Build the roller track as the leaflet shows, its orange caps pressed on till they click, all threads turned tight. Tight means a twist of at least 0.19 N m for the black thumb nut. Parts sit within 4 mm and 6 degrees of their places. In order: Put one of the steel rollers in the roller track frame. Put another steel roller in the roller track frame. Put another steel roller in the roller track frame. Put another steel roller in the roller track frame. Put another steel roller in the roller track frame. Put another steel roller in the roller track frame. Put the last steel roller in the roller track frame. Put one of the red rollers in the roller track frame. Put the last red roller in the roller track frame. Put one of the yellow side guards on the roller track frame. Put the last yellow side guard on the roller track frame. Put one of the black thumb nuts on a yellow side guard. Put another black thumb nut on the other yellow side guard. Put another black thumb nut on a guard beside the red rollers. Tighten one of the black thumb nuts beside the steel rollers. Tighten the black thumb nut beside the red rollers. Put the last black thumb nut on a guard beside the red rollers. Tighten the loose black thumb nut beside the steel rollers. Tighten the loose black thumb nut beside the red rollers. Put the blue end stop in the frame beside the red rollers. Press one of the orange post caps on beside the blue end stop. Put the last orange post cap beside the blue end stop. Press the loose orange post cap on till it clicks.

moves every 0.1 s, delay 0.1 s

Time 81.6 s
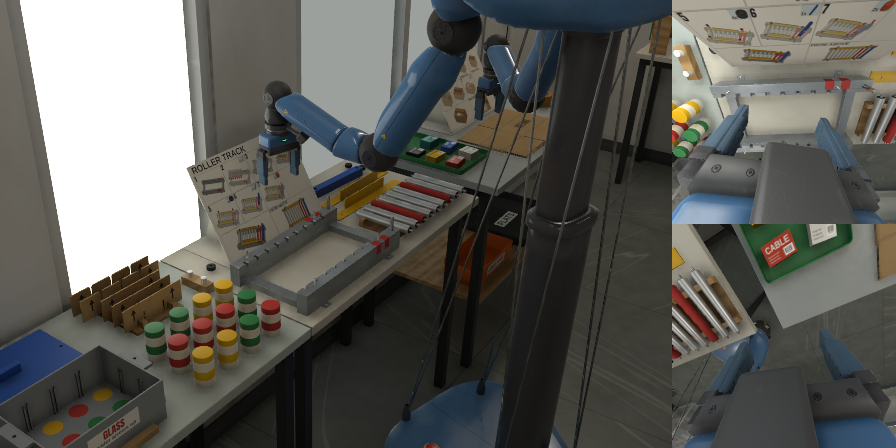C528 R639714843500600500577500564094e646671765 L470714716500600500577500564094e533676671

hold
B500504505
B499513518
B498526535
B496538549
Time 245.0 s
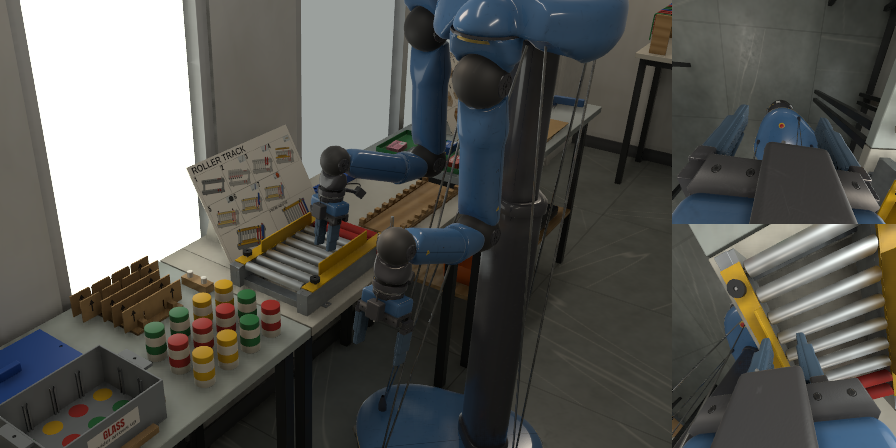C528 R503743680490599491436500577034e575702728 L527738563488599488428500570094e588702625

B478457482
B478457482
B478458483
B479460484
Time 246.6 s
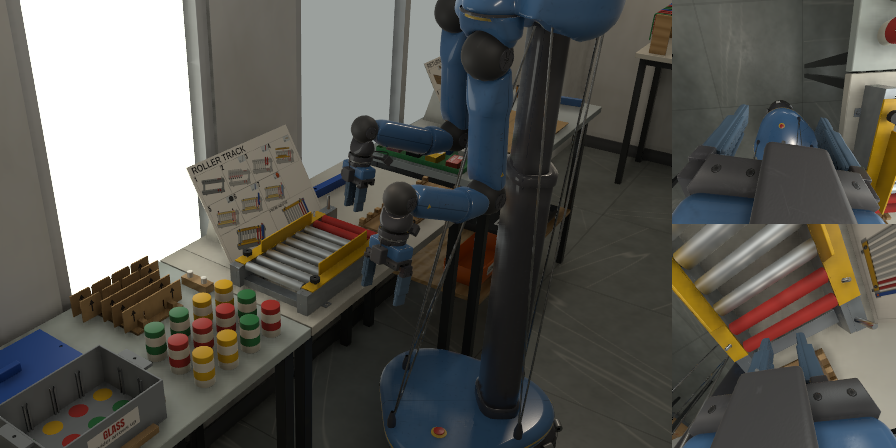C528 R522743730489599492444500583034e598702770 L533738610487599489437500577094e600702667

R500501516500504500510
R499502532500508499500
R499504546501512499500
R499505556501515499500
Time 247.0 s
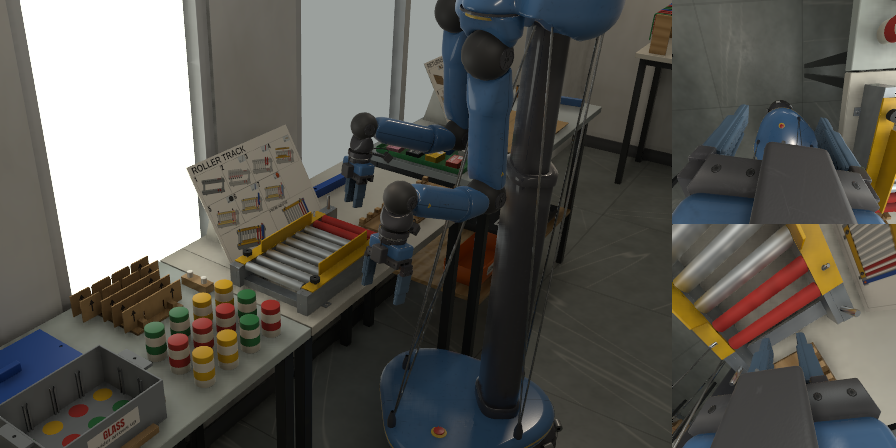C528 R522744743489599494454500589036e603702770 L533738611487599489437500577094e600702667

R499505561501516498500
R498505563501516498500
R498506563502516498500
R499506563502516498500
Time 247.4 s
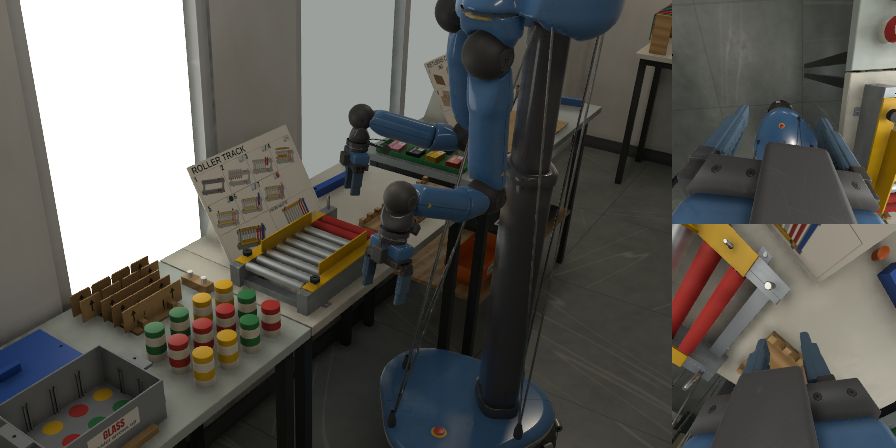C528 R523747770491600497477501597044e606701764 L533738611487599489437500577094e600702667

R499505562501516499500
R498505562501517499500
R498504563501517498500
R499504563501516498500
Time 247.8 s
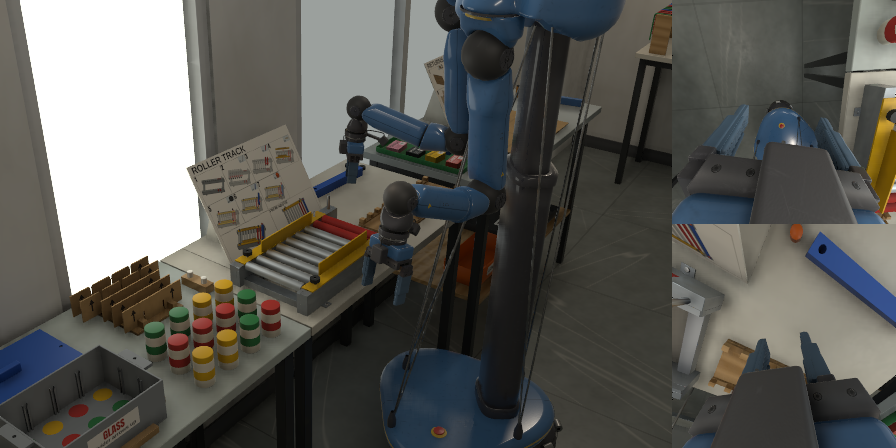C528 R523749797493600499502501600044e597702761 L533738611487599489437500577094e600702667

R499505563501516498500
R498505562501516498500
R498505563501516498500
R498505563501516497500
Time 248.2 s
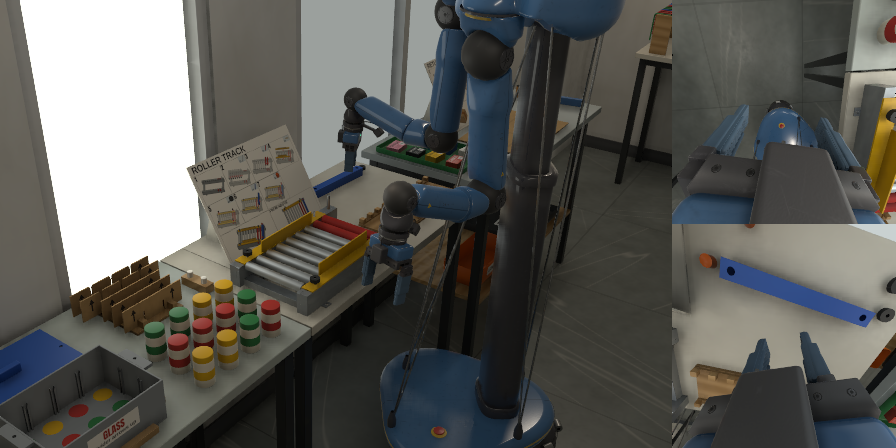C528 R524751824495600500526501597044e584703770 L533738611487599489437500577094e600702667

R498504562500516498500
R498504562500516498500
R498504562500516498500
R498504559500516498500
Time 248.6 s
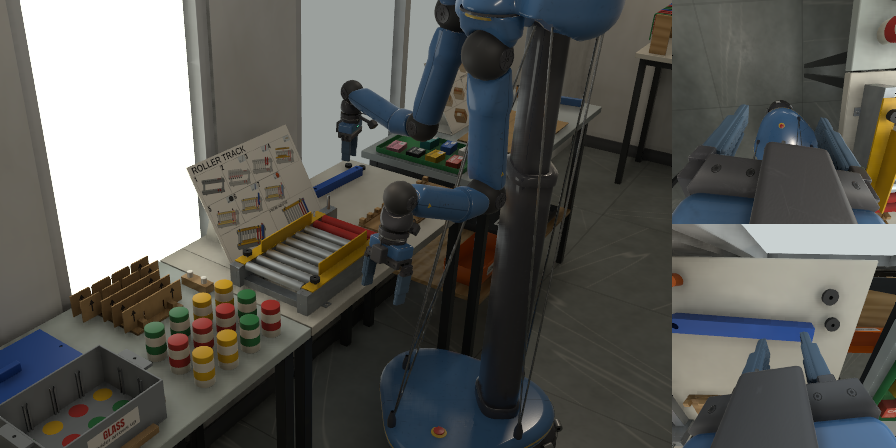C528 R524754851499600500548501588044e573698788 L533738611487599489437500577094e600702667

R499503548500513499500
R499501534501509499500
R499500518501505499500
hold
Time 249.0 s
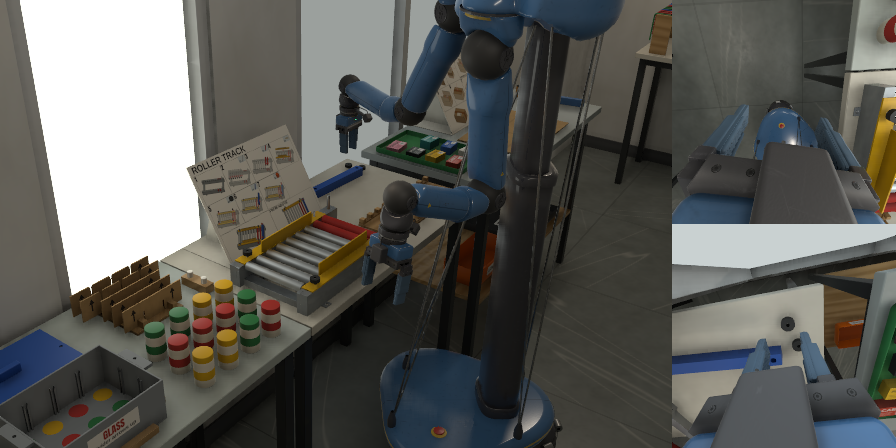C528 R524755867500600499560500580044e567693800 L533738611487599489437500577094e600702667

R500499500
hold
hold
hold
R501511501
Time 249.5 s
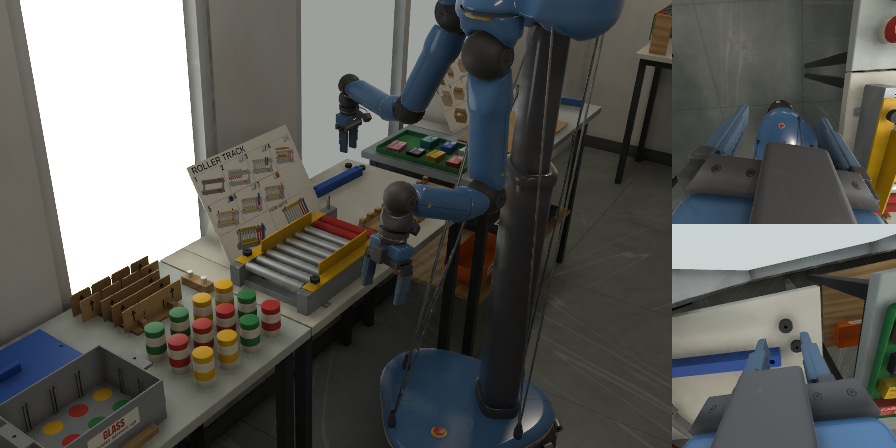C528 R524755867500600500561500580044e567693800 L533738611487599489437500577094e600702667

R502521501
R502527501500500501500
R501529501
R501525500
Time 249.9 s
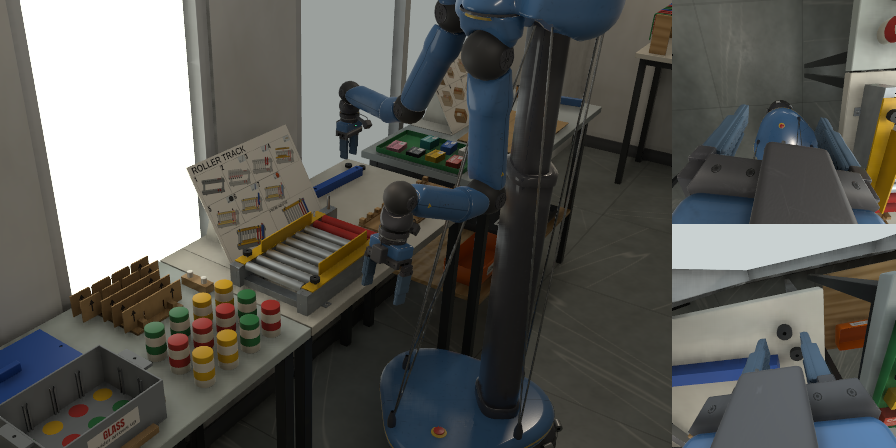C528 R525764867500600499561501580044e567692801 L533738611487599489437500577094e600702667

R500518500
R500509500
hold
hold
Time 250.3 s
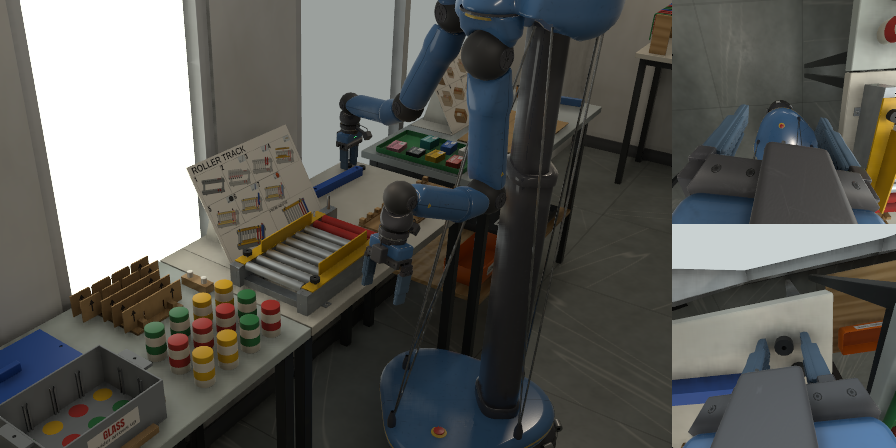C528 R525771867499600500560501580044e567692802 L533738611487599489437500577094e600702667

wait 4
R500499499
hold
hold
hold
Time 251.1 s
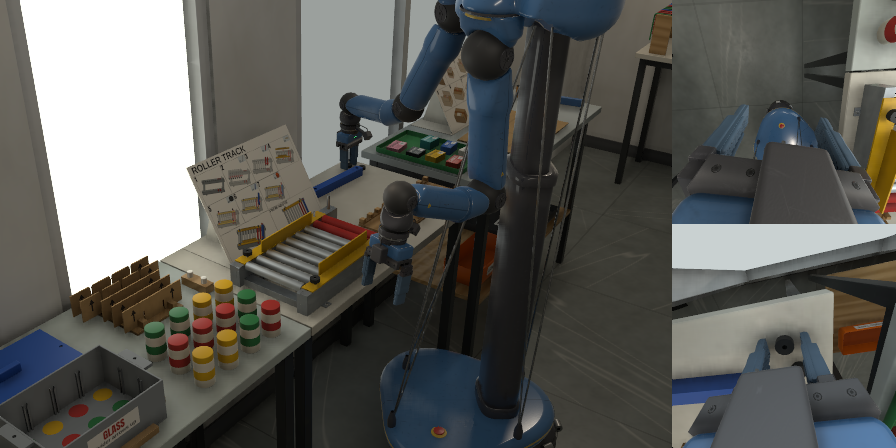C528 R525771867500600500560501580044e567692802 L533738611487599489437500577094e600702667

R500500500500500500460
R500500500500500500460
R500500500500500500460
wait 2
R500499500500500500465
hold
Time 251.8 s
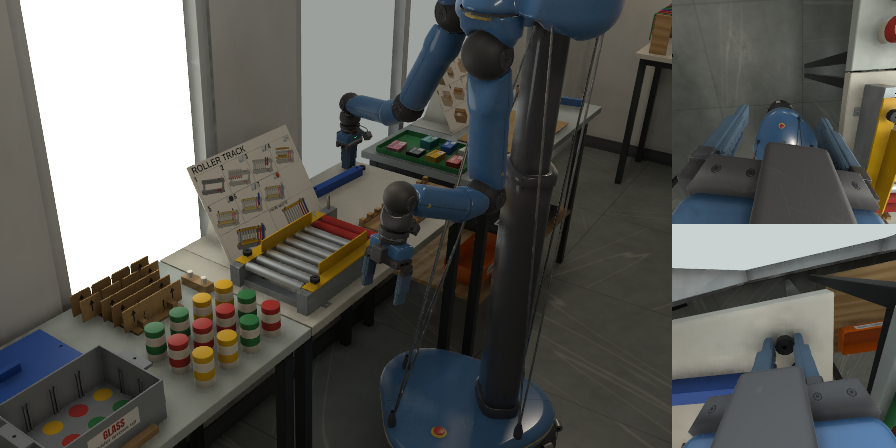C528 R525771867500600500560501580024e567692802 L533738611487599489437500577094e600702667

hold
R500500500
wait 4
R499486495500498500500 L492500507500494500500
R497472488500494500500 L482501515501488499460
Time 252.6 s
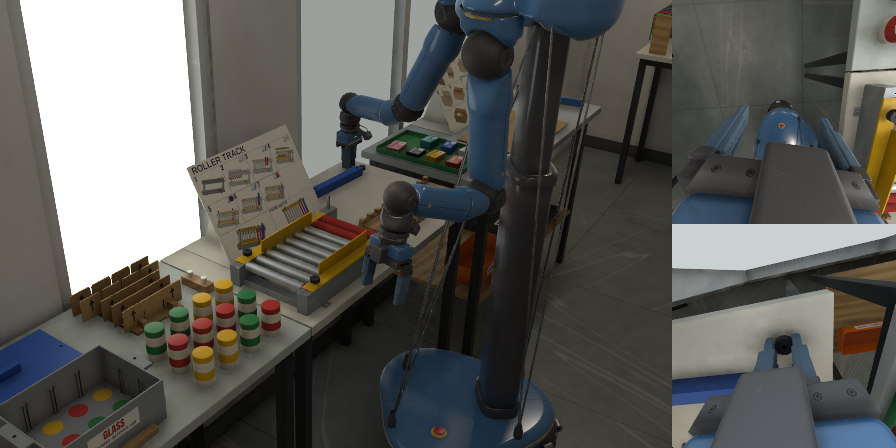C528 R525768866499600500560500580023e567693801 L532738612487599489434500575094e600702666

R494467472500486500500 L473501521501482499460
R491467456500479500500 L466501526502477499460
R490473446500475500500 L462502530503475499500
R489479442500472499500 L461502531503475499460
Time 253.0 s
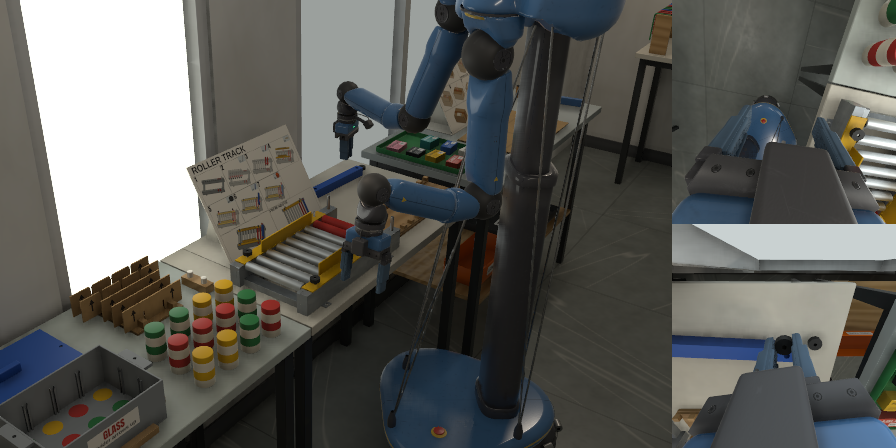C528 R521755850499600501535500594023e572698788 L518739624493599488413500550071e594703659

R488484440499471499500 L461501532502474500464
R487488439499471500500 L462501532502474500500
R488491439499471500500 L462501532503474500500
R488492439499471500500 L461501532504474500500
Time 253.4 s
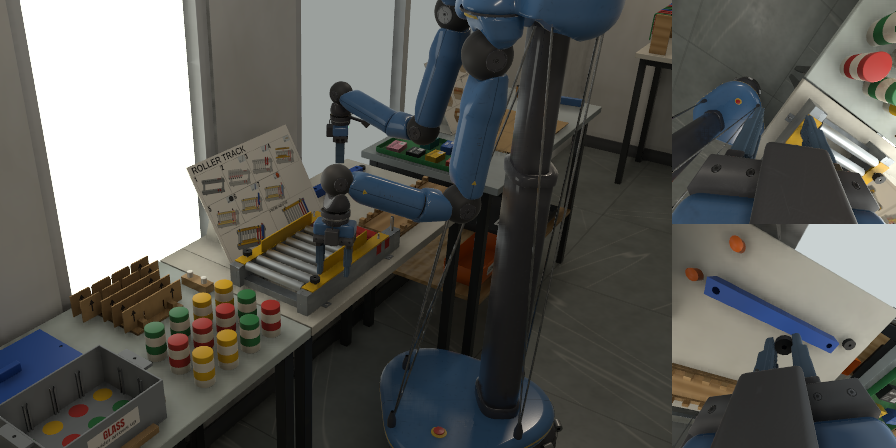C528 R514749824500600501492499600023e577701775 L502740639499599489401501512052e579702656

R488493438499470500500 L461501532503475501500
R488494438499470500500 L461501531503475501500
R487495438499470500500 L460501532503474501500
R487494439499470500500 L461501532503474501500
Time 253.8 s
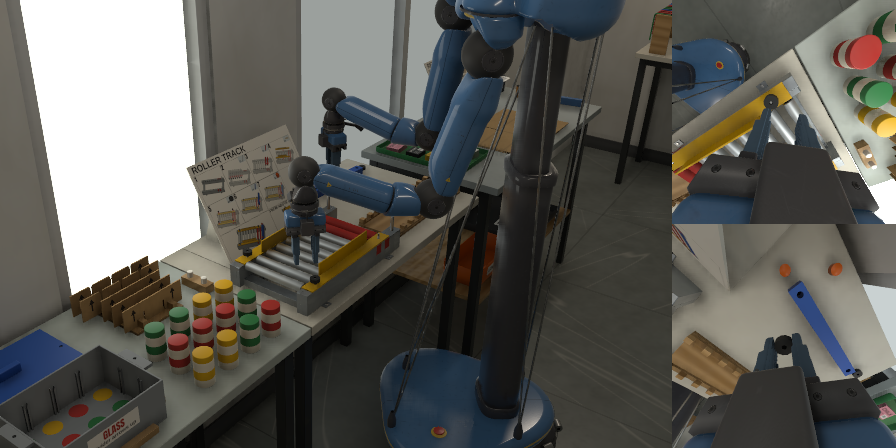C528 R508746797500600501449499586023e581702769 L485740654502600493404500474035e562699658

R488494439499470500500 L461501532502474502500
R488494439499471500500 L460501531502474502500
R488494438499470500500 L460501531502474502500
R488495438499470500500 L461501531502474502500
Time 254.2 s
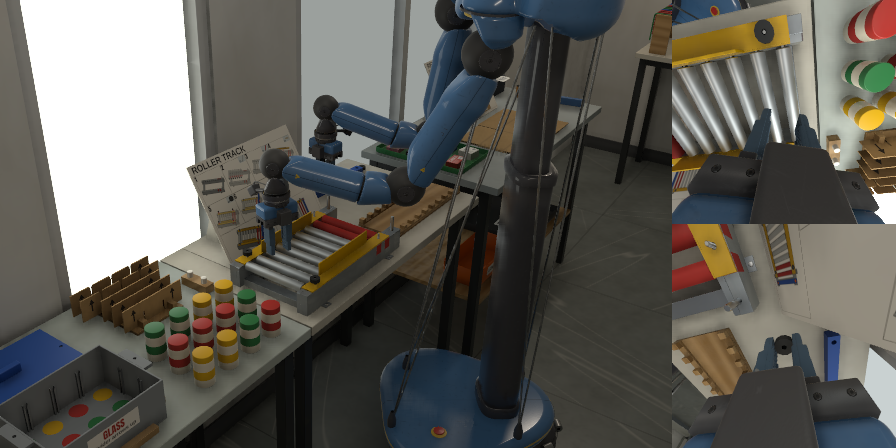C528 R501743771500600501417499555023e579702766 L468741668503600496421500438035e545691662

R487496438499471500500 L462501531502475502500
R488497441499472500500 L463501529502477502500
R490500453499477500500 L470500522501481503500
R493503467499484500500 L480500515501486502500
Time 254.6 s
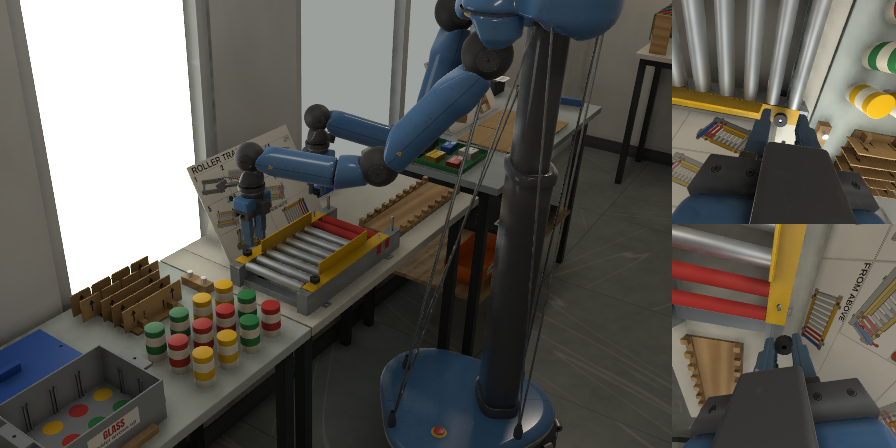C528 R495742747500600501402500518023e572701762 L453742681501600499447500415035e531681668

R497503482499491500500 L490500508501493501500
hold
R501500499
hold
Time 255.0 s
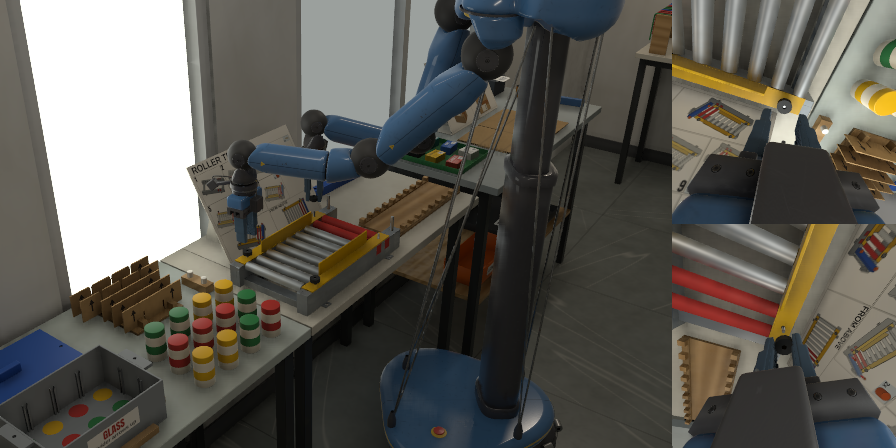C528 R494743742500600500401500511023e570701761 L450742684500600500452500412035e529679669

hold
hold
L499500499
L498500499
hold
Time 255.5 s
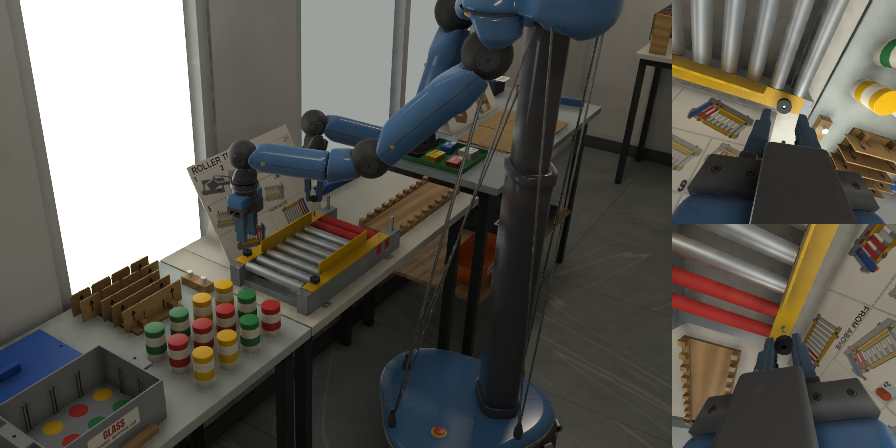C528 R494743742500600500401500511023e570701761 L450742683500600500452500412035e528678669

hold
hold
R500508501 L501505500
R500515501 L501510500
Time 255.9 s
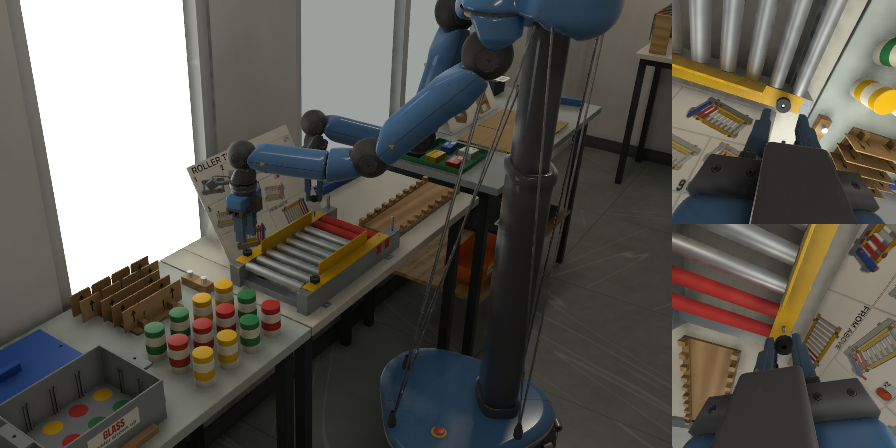C528 R494744742500600500401500511023e570701761 L450743683500600500452500412035e528678669

R501514501 L501512500
R501510501 L501511500
R500507500 L501513500
R500505500 L501515500
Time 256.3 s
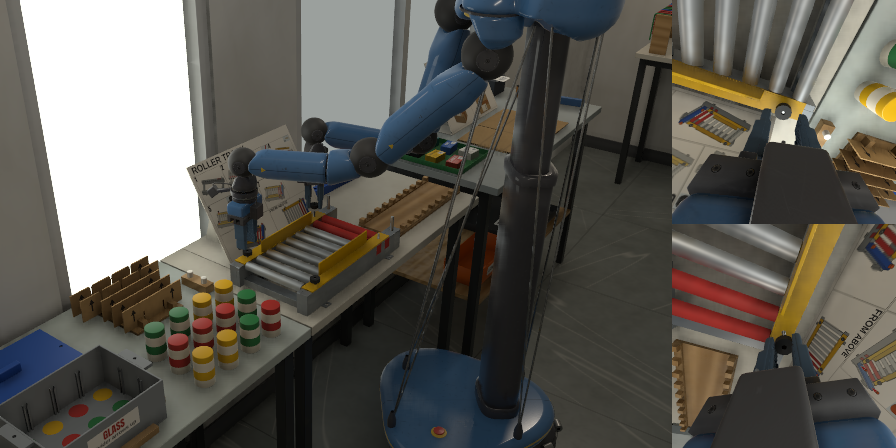C528 R494749743500600500401500511023e572701761 L450748683500600500452500412035e528678669

R500502500 L500514500
L500511500
L500506500
L500504500
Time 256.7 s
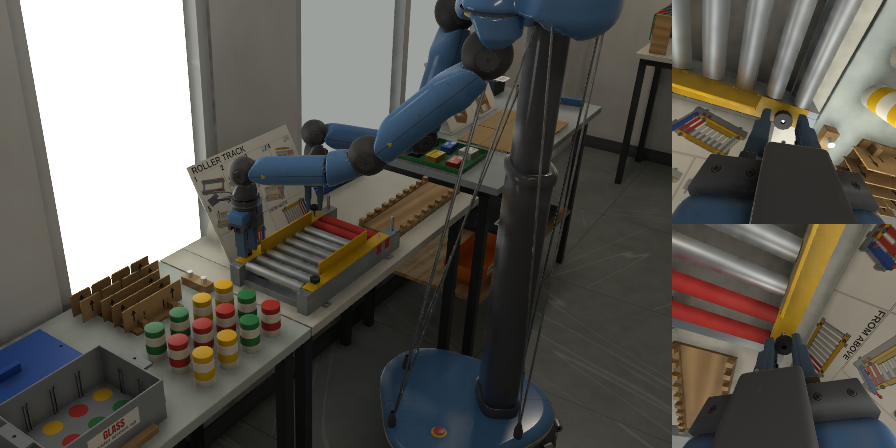C528 R494750743500600500401500511023e572701761 L450753683500600500452500412035e527677669

hold
hold
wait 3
L501499500
hold
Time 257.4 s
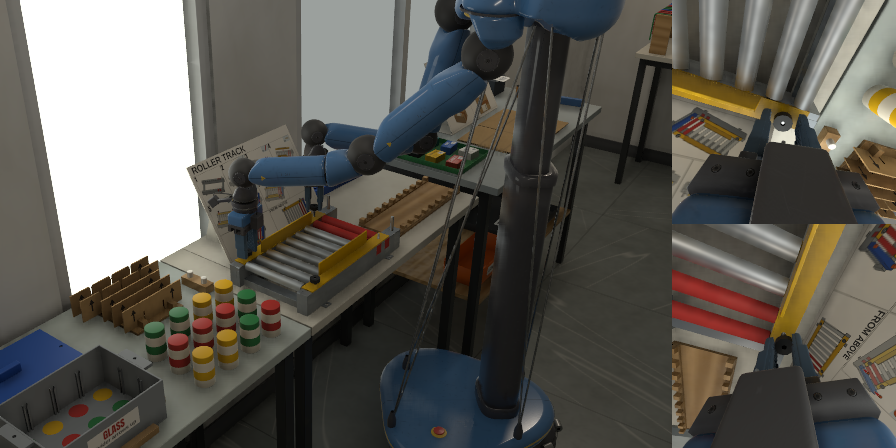C528 R494750743500600500401500511023e572701761 L450754683500600500452500412035e527677669

hold
hold
R500500500501500500500
R500501500
R500502500
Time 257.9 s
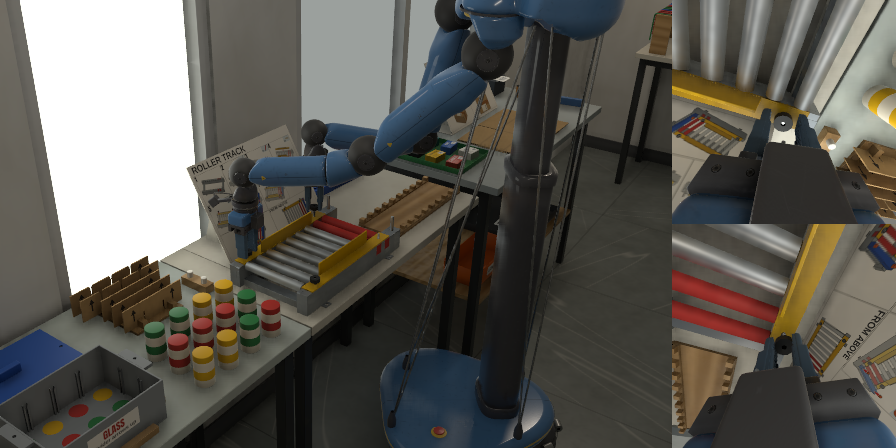C528 R494750743500600500401500511023e571701761 L450754683500600500452500412035e527677669

R500504500
R501504500
R501504500
R500505500
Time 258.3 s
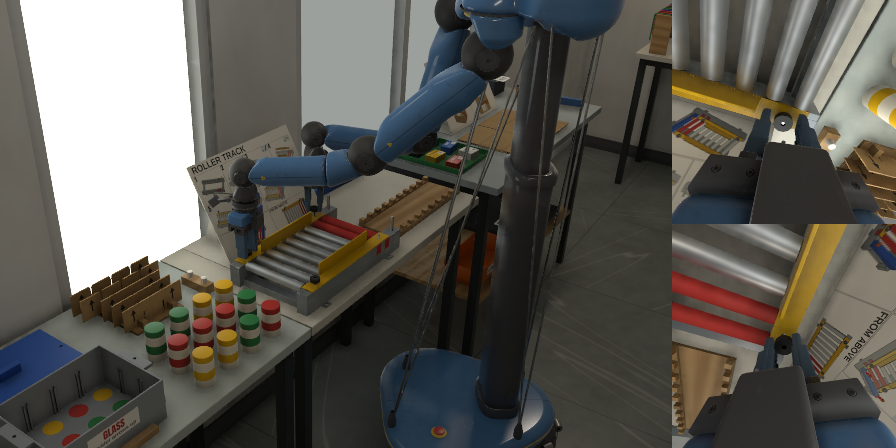C528 R494752743500600501401500511023e572701761 L450754683500600500452500412035e527677669

R500505500
R500504500
R500504500
R500503500
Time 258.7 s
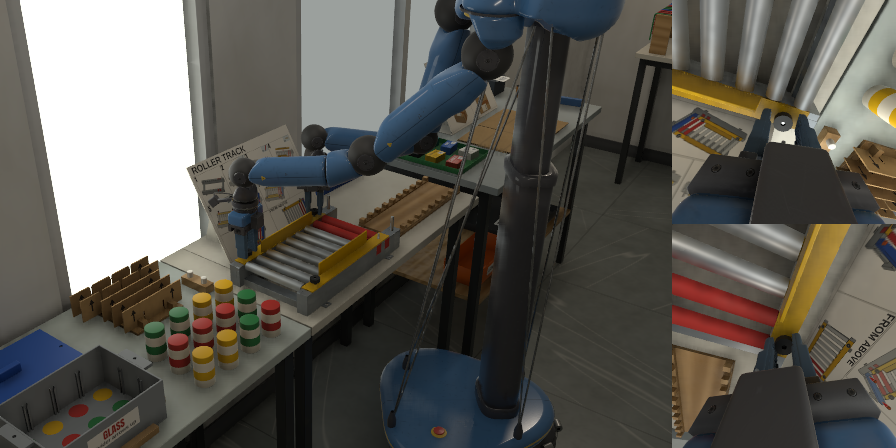C528 R494754743500600500401500511023e572701761 L450754683500600500452500412035e527677669

hold
L500500501
hold
hold
R500502500500523500500 L500500500500502500477
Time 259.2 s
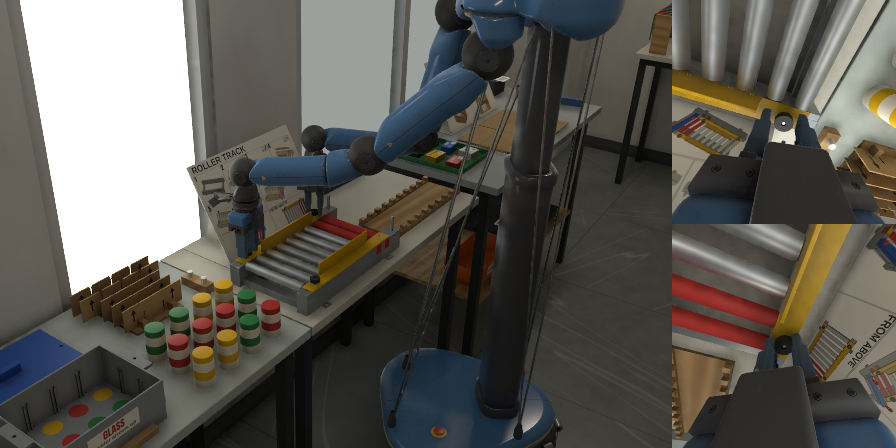C528 R494754742500600500401500511023e572701761 L450754683500600500452500412035e527677669

R500502500500546500500 L500500500500507500500
R500501500500553501500 L500500500500526500500
R500501500500553501500 L500500500500546500500
R500501500500554500500 L500500500500555500500
